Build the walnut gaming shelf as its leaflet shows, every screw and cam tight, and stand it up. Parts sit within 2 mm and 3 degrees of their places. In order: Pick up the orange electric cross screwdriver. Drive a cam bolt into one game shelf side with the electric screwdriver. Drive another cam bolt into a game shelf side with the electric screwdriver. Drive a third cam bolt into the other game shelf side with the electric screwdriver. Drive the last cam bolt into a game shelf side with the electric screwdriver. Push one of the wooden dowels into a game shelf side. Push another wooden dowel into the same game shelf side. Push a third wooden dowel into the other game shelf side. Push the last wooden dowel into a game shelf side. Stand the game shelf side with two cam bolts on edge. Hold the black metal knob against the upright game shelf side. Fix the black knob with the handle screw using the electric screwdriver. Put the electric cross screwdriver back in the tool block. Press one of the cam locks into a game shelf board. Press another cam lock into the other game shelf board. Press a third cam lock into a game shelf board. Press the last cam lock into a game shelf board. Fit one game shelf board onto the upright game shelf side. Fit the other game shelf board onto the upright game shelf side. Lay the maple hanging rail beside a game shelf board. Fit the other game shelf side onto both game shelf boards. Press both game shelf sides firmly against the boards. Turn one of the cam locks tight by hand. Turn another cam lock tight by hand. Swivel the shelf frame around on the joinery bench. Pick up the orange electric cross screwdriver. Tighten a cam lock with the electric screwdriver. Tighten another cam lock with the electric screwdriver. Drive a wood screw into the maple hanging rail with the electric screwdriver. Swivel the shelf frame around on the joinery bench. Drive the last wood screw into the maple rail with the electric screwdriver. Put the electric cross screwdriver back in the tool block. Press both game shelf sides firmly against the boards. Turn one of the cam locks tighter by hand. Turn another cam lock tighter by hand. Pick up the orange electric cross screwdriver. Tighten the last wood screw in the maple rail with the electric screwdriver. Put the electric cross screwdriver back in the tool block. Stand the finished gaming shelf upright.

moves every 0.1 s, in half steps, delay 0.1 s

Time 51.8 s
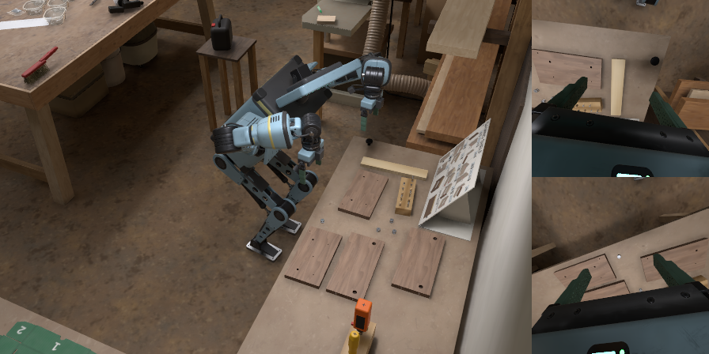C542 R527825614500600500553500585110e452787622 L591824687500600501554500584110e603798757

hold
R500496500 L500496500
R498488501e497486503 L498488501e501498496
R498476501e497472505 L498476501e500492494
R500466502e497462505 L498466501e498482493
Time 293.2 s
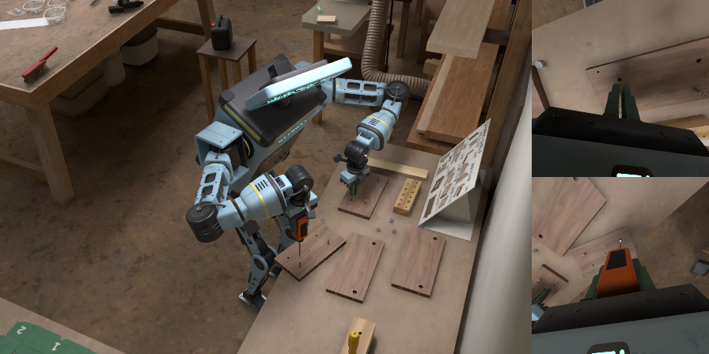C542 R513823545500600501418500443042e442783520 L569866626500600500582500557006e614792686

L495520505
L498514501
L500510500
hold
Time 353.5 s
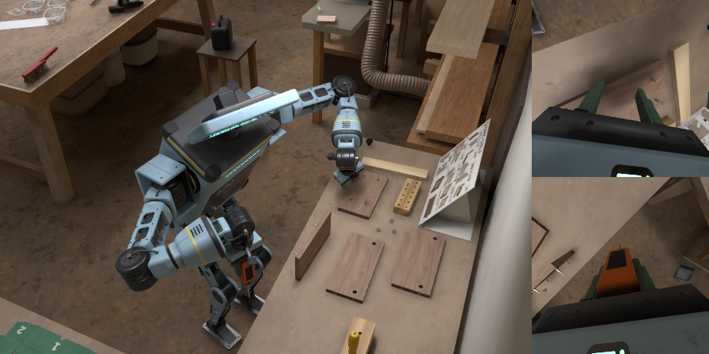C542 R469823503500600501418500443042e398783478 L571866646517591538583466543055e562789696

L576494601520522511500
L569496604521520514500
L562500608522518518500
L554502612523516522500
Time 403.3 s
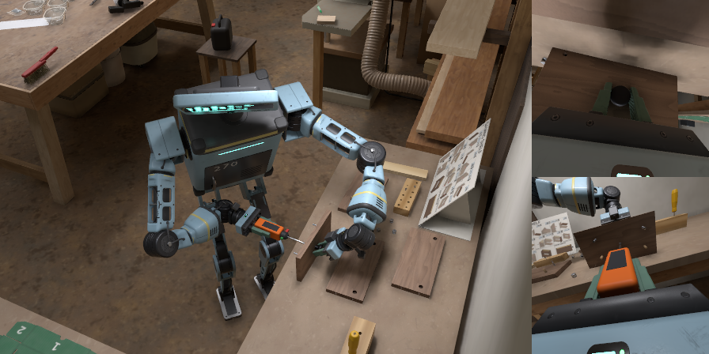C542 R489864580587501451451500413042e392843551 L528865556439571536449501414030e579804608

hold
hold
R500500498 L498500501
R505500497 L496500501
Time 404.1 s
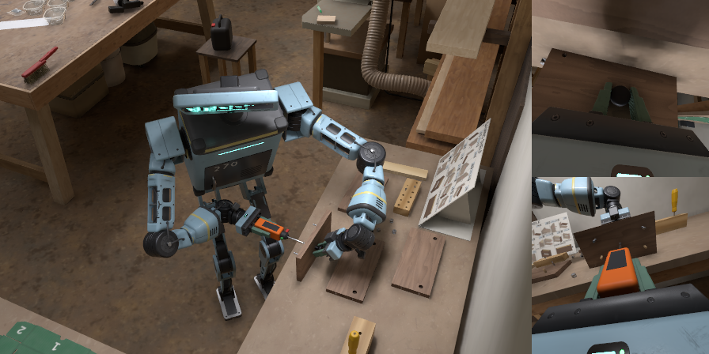C542 R489864579587501451451500413042e392843551 L528865556440572535450501414030e580804608

R512496493
hold
hold
hold
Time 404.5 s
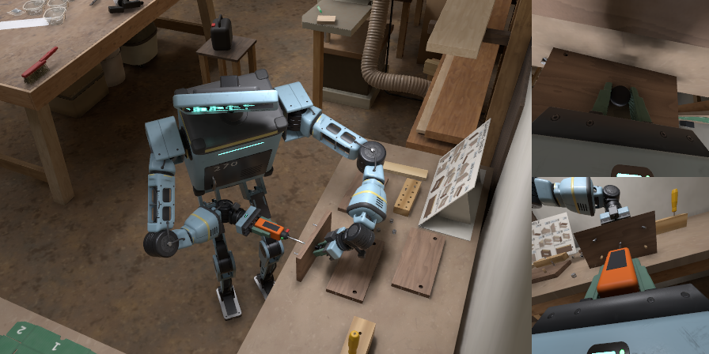C542 R490864580587501450450500413042e392843551 L528864556440571536450501414030e580803608

hold
hold
hold
hold
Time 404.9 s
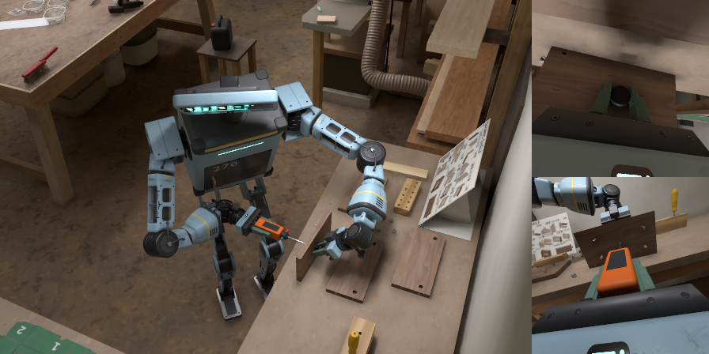C542 R489864579587501450450500413042e392843551 L528864555439571535450500413030e580803608

hold
hold
hold
hold
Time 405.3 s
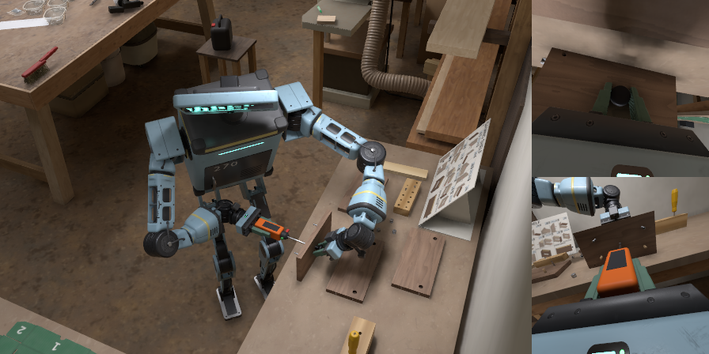C542 R490864579587501450450500413042e392843551 L528865556440572535450500414030e580803608

hold
R510498494 L488506507
R507498496 L490508508
R503498497 L494508507
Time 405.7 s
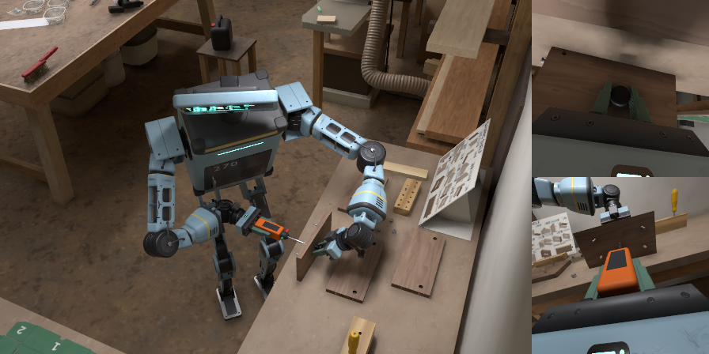C542 R490864580587501451451500413042e392843551 L528864555440571535450500414030e579803608

R500496500 L499510506
R498498501 L499508504
R498498501 L501504502
L502500500
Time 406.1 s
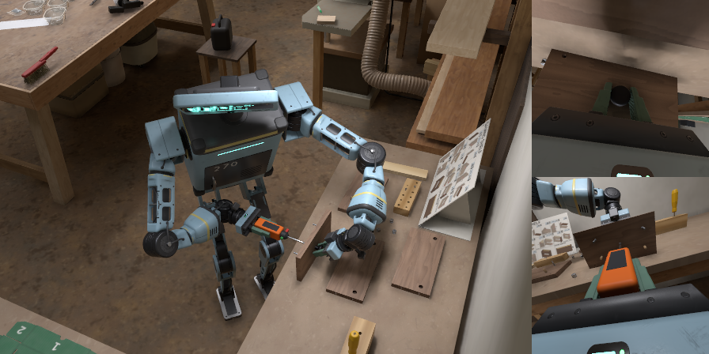C542 R489864580587501451451500413042e392843551 L528866556439571536449501414030e579804608

hold
L498500500
R504500499 L496500501
R507500496 L493500504
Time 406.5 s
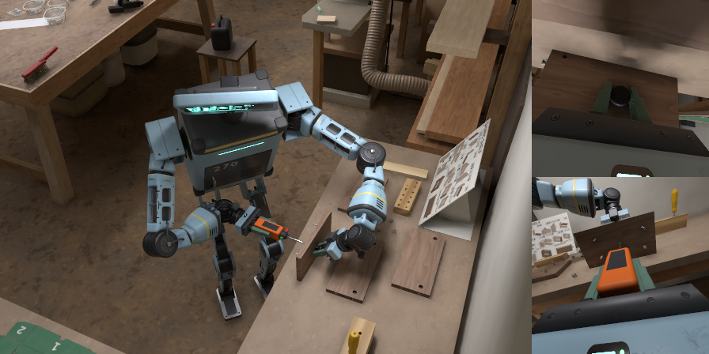C542 R489863580587501451451500413042e392843551 L528866556439571536449501414030e579804608

R510498494e512494495 L492500506
R510498492 L490500506
R512498493 L488500507
L486500507
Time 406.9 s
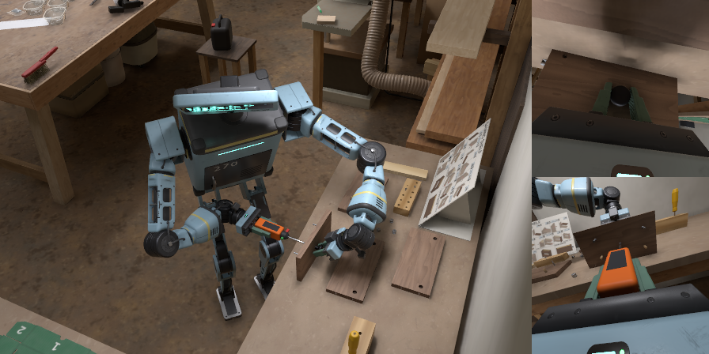C542 R490864580587501451451500413042e393843551 L528866556440571535450501414030e580804609

R510496492
hold
hold
hold
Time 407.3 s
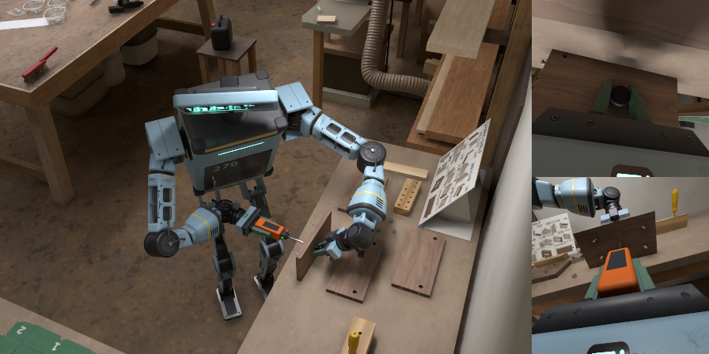C542 R490864580587500451451500413042e393843551 L528866556440572535450501414030e580804609

hold
hold
hold
hold
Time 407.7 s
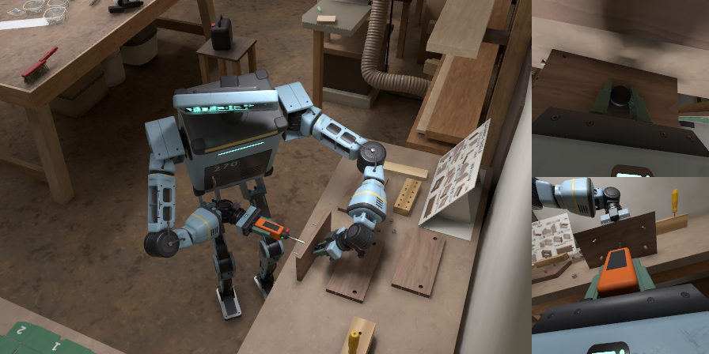C542 R490864580587500451451500413042e393843551 L528866556440572535450501414030e580804609

hold
R508498494 L488500505
R505498495 L491500504
R501498496 L494500500
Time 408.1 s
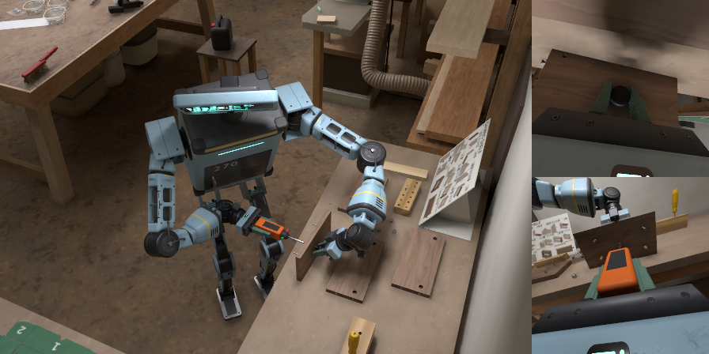C542 R490863579587500451451500413042e393843551 L528866556440571536450501414030e580804609

R498500500 L497500497
R496500501 L499500496
R495500503 L501500496
hold
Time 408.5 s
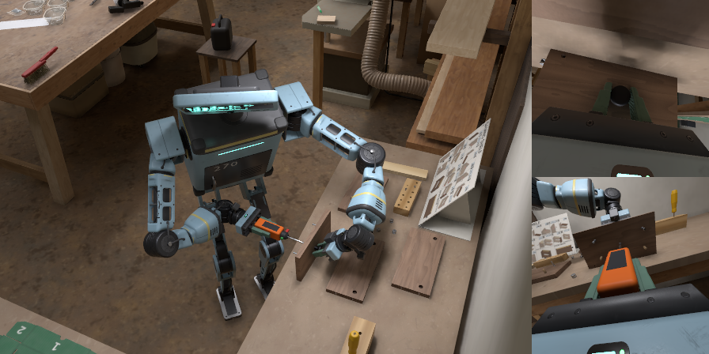C542 R489864579587500450450500413042e392843551 L528866556439571537449501414030e579805608

hold
R502498499
R505498497 L498500501
R507498496 L495500505
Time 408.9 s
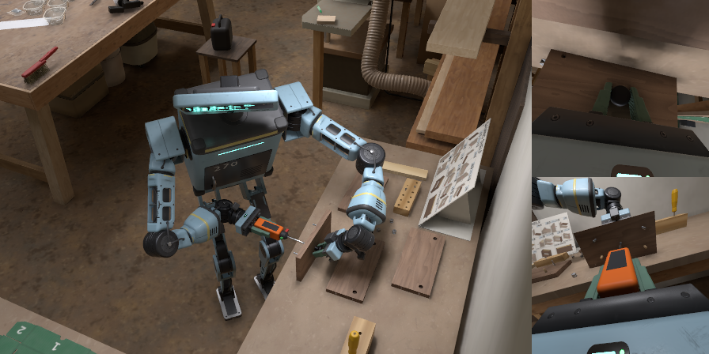C542 R489864580587501451451500413042e392843551 L528866556439571536449501414030e579805608

R510498494 L490500506
R512498493 L488500505
L486500507e500496498
Le500496498
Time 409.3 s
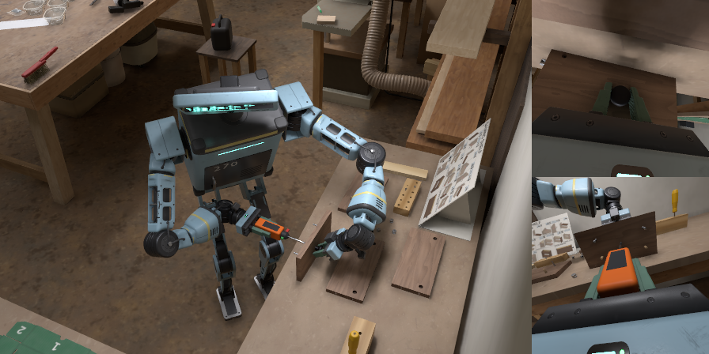C542 R490864580587500451451500413042e393843551 L528866556440572535450501414030e579804608

R510498492
hold
hold
hold
